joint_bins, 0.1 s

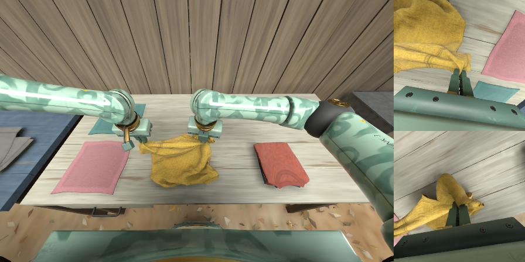R joints 80 18 -87 105 103 -111 -49, 433 -27 942, 14 0 -99, -17 -99 -3, 4. L joints 111 46 -125 120 98 -73 96, 432 215 942, 15 1 -99, 0 100 1, 4. Torso joints 351. Base. Head 0 52. Camera 136 0 1381, 61 0 -79, 0 -100 0

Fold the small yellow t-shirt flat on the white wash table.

124 126 129 119 120 132 118 0 121 124 129 118 123 133 124 13 128 128 128 128 128 128
